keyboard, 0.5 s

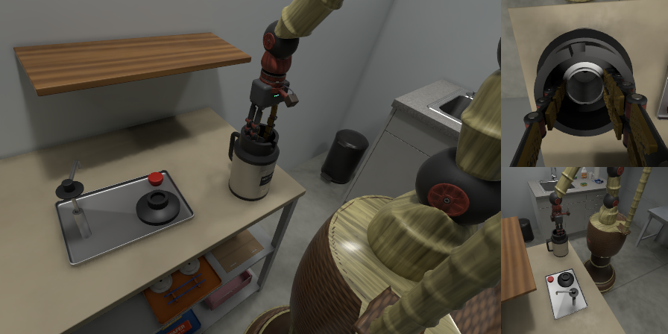R 100 469 675, 0 100 1, -78 0 -63, 51. Base. Camera 1454, 10 65 75, 99 -16 0

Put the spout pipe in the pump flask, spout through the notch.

> a11 r48 s9 i2 q5 j1
